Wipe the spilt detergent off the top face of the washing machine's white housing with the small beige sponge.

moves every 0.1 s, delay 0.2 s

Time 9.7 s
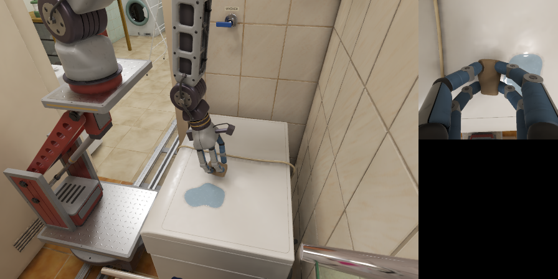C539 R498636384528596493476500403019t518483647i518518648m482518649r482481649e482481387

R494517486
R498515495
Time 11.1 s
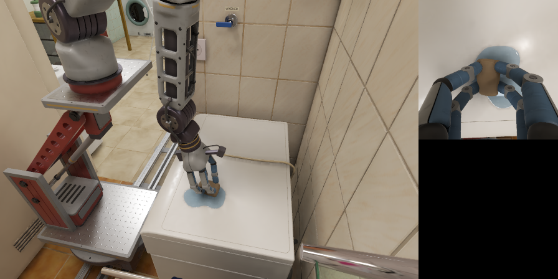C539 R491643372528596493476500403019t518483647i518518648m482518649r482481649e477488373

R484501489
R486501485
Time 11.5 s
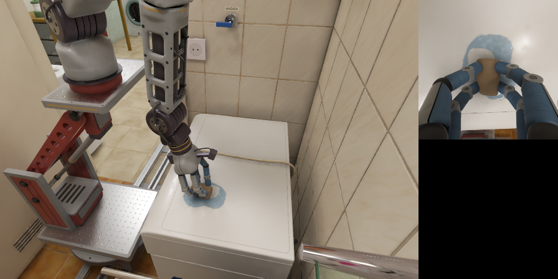C539 R486643369528596493476500403019t518483647i518518648m482518649r482481649e473488368

R503501484
R509501487
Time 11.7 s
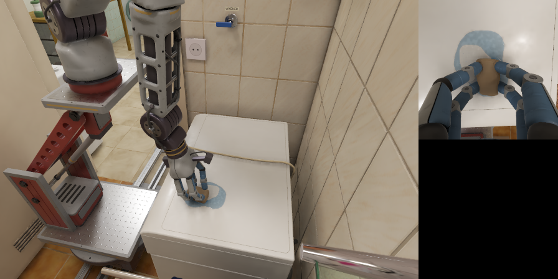C539 R484643365528596494476500403019t518483647i518518648m482518649r482481649e470488365

R515500493
R518500499
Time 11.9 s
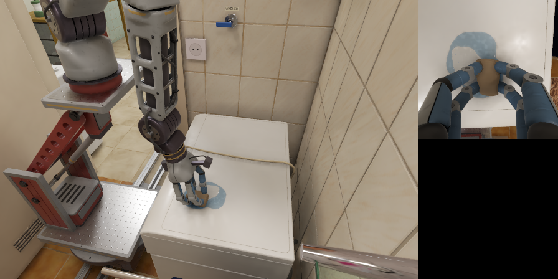C539 R484643362528596494476501403019t518483647i518518648m482518649r482481649e469488364

R520501506
R520501511
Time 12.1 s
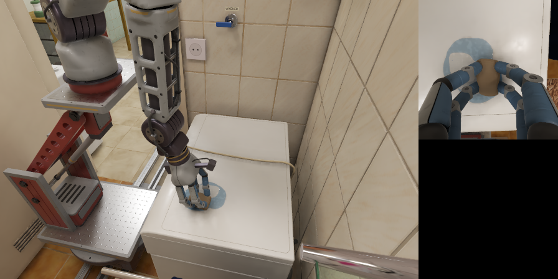C539 R487643360528596494476501403019t518483647i518518648m482518649r482481649e469488364

R518501517
R515501520
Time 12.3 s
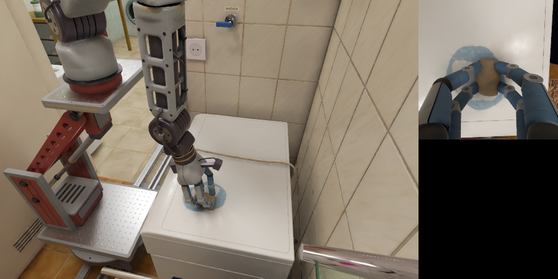C539 R491643361528596493476500403019t518483647i518518648m482518649r482482649e472488367

R510501523
R506501523
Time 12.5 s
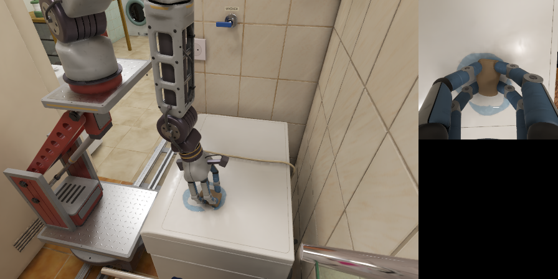C539 R495643365528596493476500403019t518483647i518518648m482518649r482482649e477488372

R499501522
R493501520
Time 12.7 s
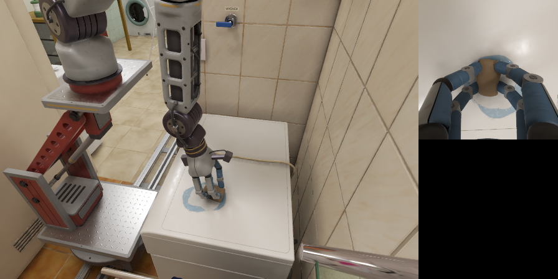C539 R497643370528596493476500403019t518483647i518518648m482518649r482482649e479488375

R487501516
R483501511
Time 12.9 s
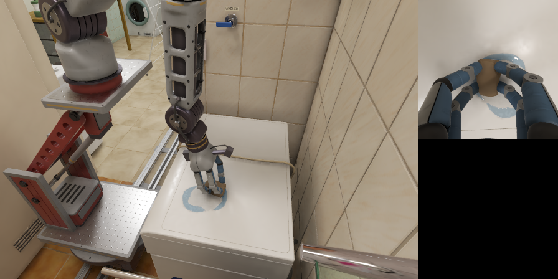C539 R496643374528596493476500403019t518483647i518518648m482518649r482482649e481488377

R479501504
R478501498
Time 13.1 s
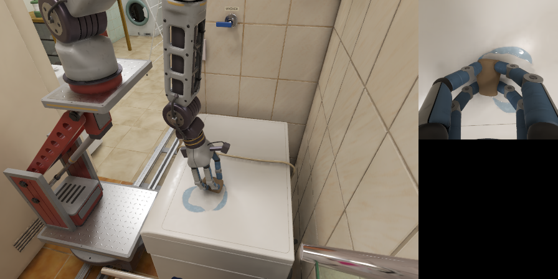C539 R494643377528596493476500403019t518483647i518518648m482518649r482482649e481488377

R477501492
R477501488
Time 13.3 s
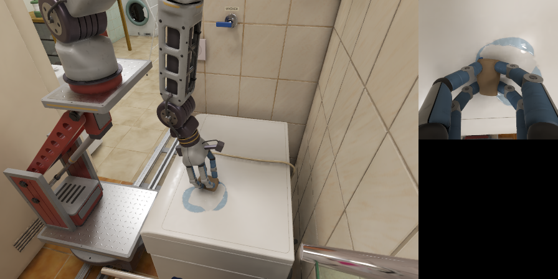C539 R489643377528596493476500403019t518483647i518518648m482518649r482482649e479488374

R479501483
R482501480
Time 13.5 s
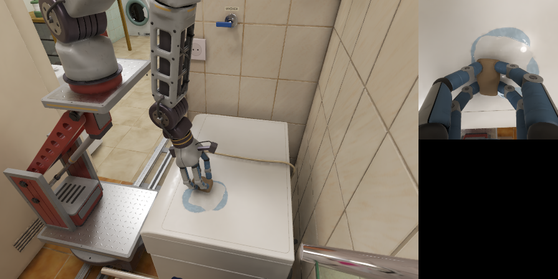C539 R486643376528596493476500403019t518483647i518518648m482518649r482482649e477489372

R485501477
R488501476
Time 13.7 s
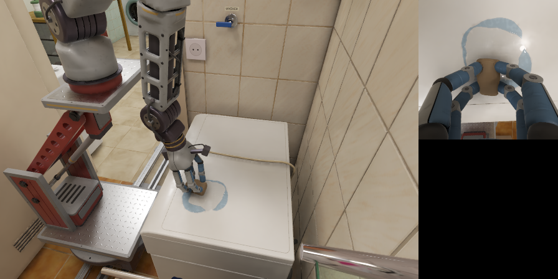C539 R481643371528596494476500403019t518483647i518518648m482518649r482482649e471489365

R492501475
R497500476
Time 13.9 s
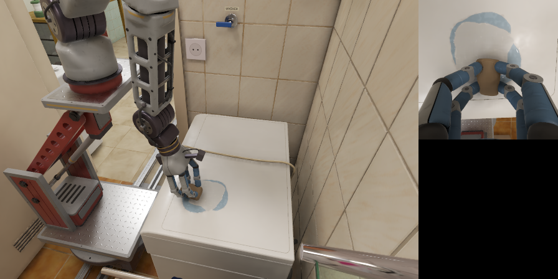C539 R479643368528596494476501403019t518483647i518518648m482518649r482482649e469489363

R503500477
R508501479
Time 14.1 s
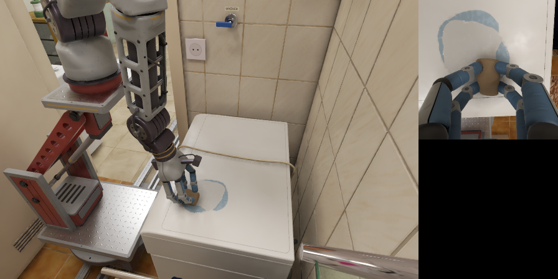C539 R477643363528596494476501403019t518483647i518518648m482518649r482482649e465488360

R513501482
R518500487
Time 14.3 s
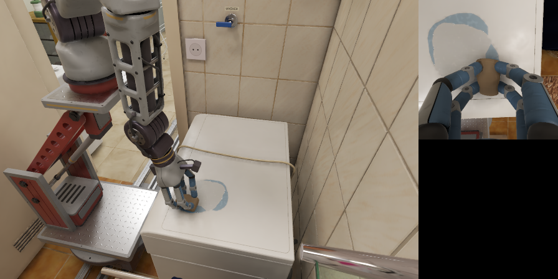C539 R477643358528596494476501403019t518483647i518518648m482518649r482482649e463488358

R522500494
R524501499
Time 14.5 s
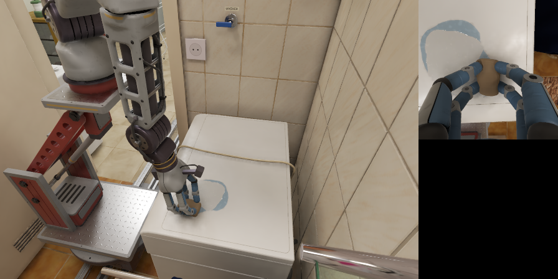C539 R480643354528596494476501403019t518483647i518518648m482518649r482482649e462488358

R524501504
R525501509
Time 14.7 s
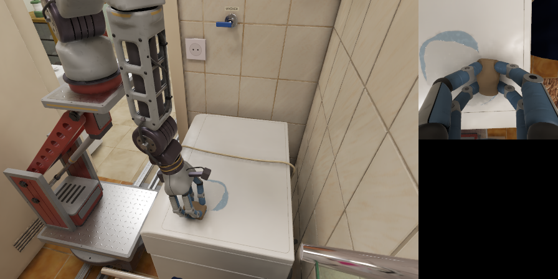C539 R484643353528596494476501403019t518483647i518518648m482518649r482482649e464488360

R524501514
R522501517
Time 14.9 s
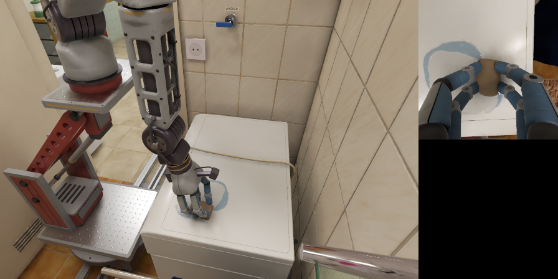C539 R490643354528596493476500403019t518483647i518518648m482518649r482482649e469488364

R520500519
R519501521
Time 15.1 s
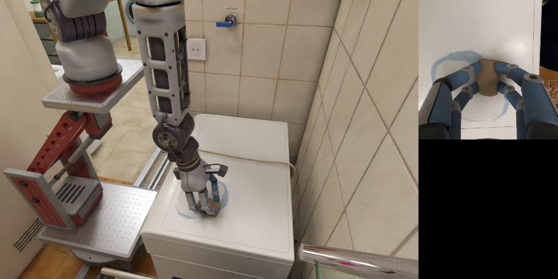C539 R495643357528596493476500403019t518483647i518518648m482518649r482482649e473488367

R516501524
R513501525
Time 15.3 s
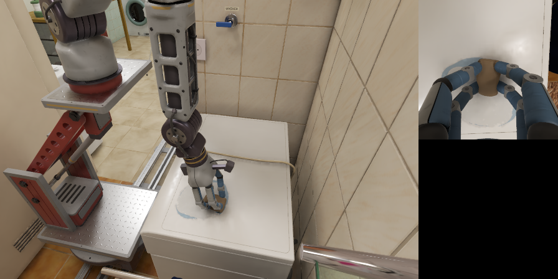C539 R498643360528596493476500403019t518483647i518518648m482518649r482482649e474488369

R510501526
R507501527
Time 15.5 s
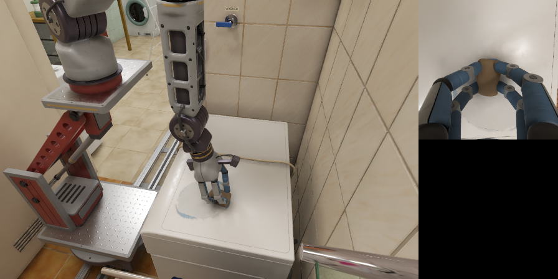C539 R501643364528596493476500403019t518483647i518518648m482518649r482482649e478488373

R502501527
R498501526
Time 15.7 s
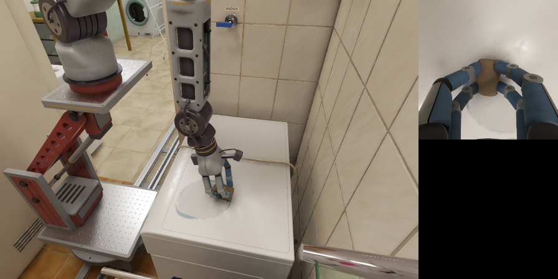C539 R504643371528596493476500403019t518483647i518518648m482518649r482482649e482488379

R492501524
R488501521
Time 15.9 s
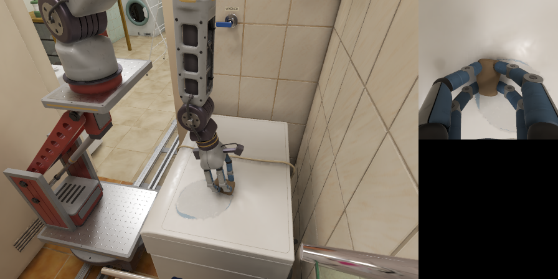C539 R504643375528596493476500403019t518483647i518518648m482518649r482482649e483488381

R483501516
R480501513
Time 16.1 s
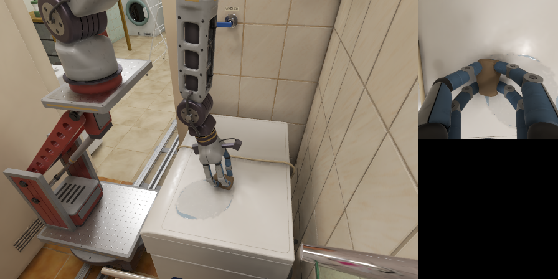C539 R503643380528596493476500403019t518483647i518518648m482518649r482482649e485488384

R476501507
R475501502
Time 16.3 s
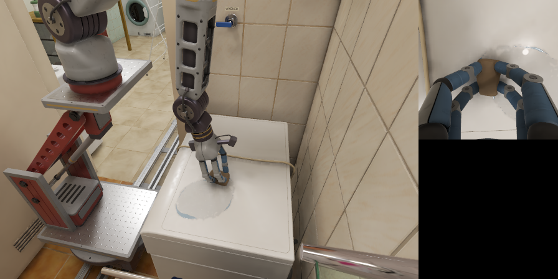C539 R500643383528596493476500403019t518483647i518518648m482518649r482482649e486488385

R474501496
R474501493
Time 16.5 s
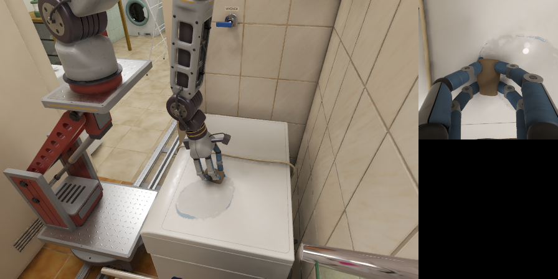C539 R495643385528596493476500403019t518483647i518518648m482518649r482482649e485488384

R474501489
R475501486
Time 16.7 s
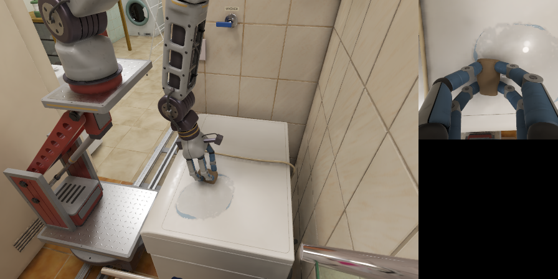C539 R490643384528596493476500403019t518483647i518518648m482518649r482482649e484489381

R477501482
R479501481
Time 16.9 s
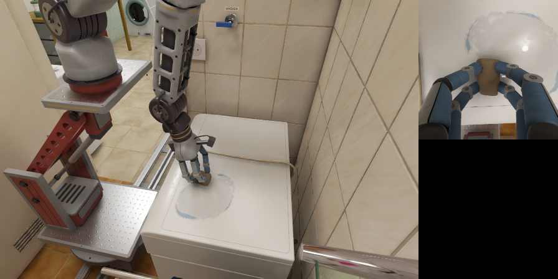C539 R485643382528596493476500403019t518483647i518518648m482518649r482482649e481489376

R481501480
R482501480
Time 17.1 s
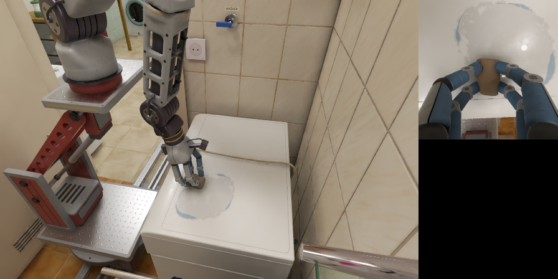C539 R479643377528596494476500403019t518483647i518518648m482518649r482482649e474490368

R485501480
R487501482
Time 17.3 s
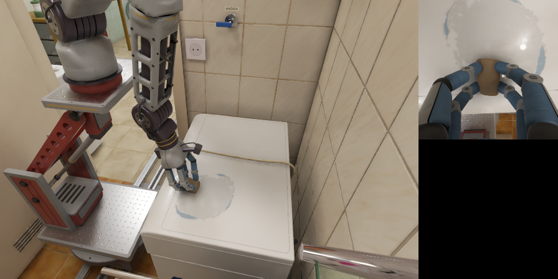C539 R475643373528596494476501403019t518483647i518518648m482518649r482482649e469490363

R490501485
R492500489
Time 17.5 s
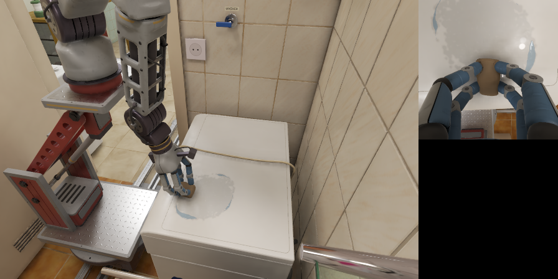C539 R473643370528596494476501403019t518483647i518518648m482518649r482482649e467490361

R496500493
hold
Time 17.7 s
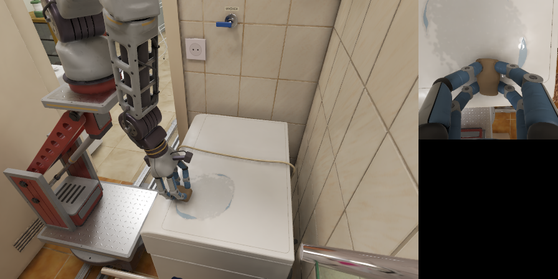C539 R471643367528596494476501403019t518483647i518518648m482518649r482482649e464489358

R500501499
hold
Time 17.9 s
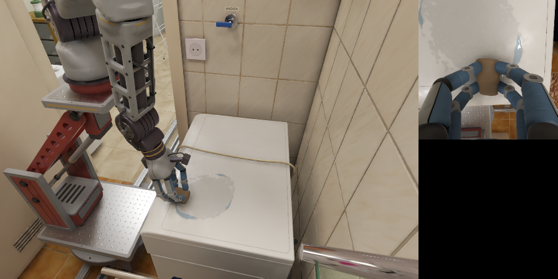C539 R470643366528596494476501403019t518483647i518518648m482518649r482482649e462489357

hold
hold
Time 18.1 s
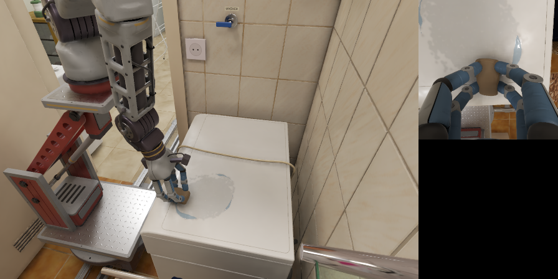C539 R470643366528596494476501403019t518483647i518518648m482518649r482482649e462489357

hold
hold
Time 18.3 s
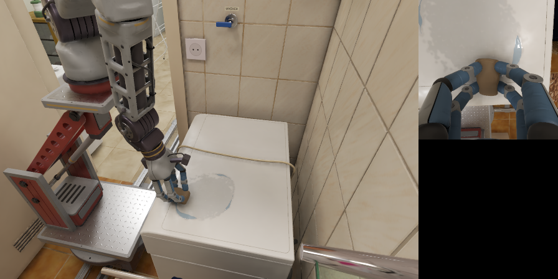C539 R470643366528596494476501403019t518483647i518518648m482518649r482482649e462489357

R500501494
R500501488
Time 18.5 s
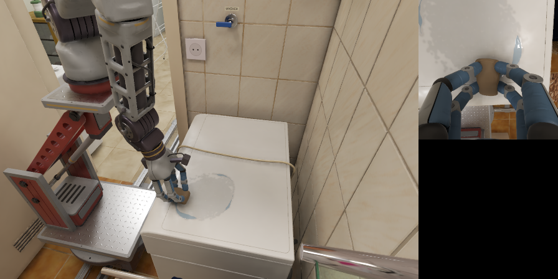C539 R470643366528596494476501403019t518483647i518518648m482518649r482482649e462489357

R500500485
R499500485
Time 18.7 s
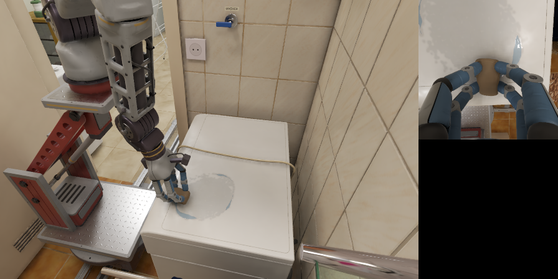C539 R470643365528596494476501403019t518483647i518518648m482518649r482482649e461489357

R498501484
R498501484
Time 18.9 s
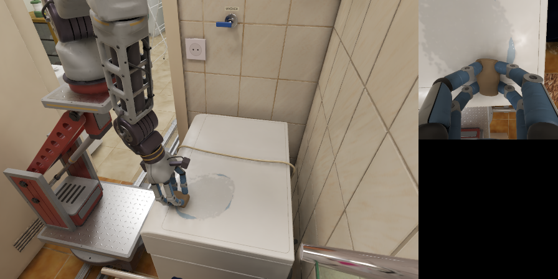C539 R470643362528596494476501403019t518483647i518518648m482518649r482482649e460489356

R499501484
R501500484
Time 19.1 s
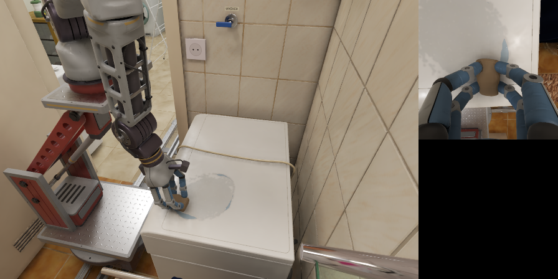C539 R470643359528596494476501403019t518483647i518518648m482518649r482482649e458488354

R504500484
R508501484
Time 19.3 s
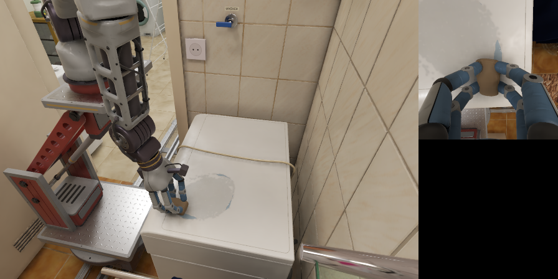C539 R470643356528596494476501403019t518483647i518518648m482518649r482482649e456488353

R513501487
R518500490
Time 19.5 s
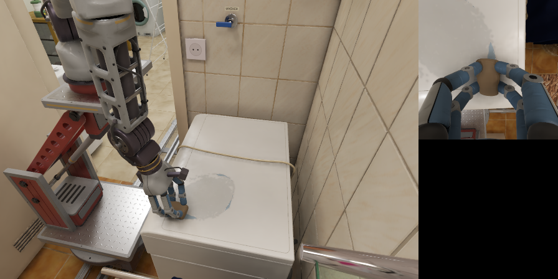C539 R470643352528596494476501403019t518483647i518518648m482518649r482482649e455488353

R523500493
R525501496
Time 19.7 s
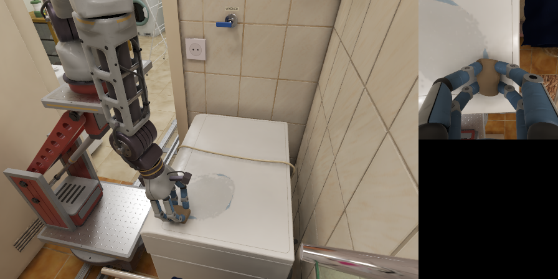C539 R472643349528596494476501403019t518483647i518518648m482518649r482482649e455488353

R527501500
R528501503
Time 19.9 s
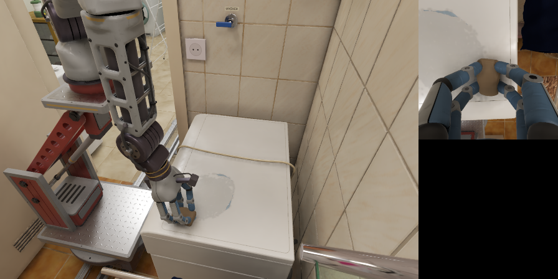C539 R478643348528596494476500403019t518483647i518518648m482518649r482482649e459488356

R528501505
R528501506
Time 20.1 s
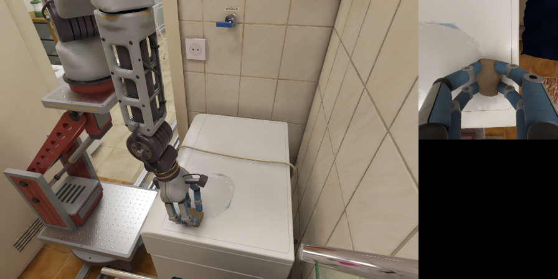C539 R482643348528596494476500403019t518483647i518518648m482518649r482482649e461488357

R527500507500501500500
R526501509
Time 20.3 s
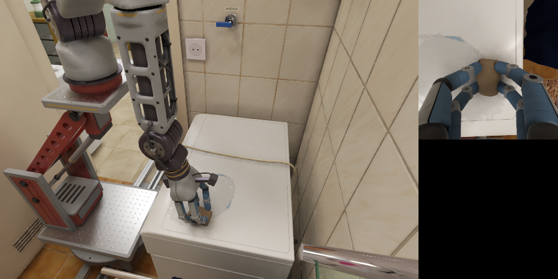C539 R488643349528596493476500403019t518483647i518518648m482518649r482482649e465488360

R524501512
R521501516
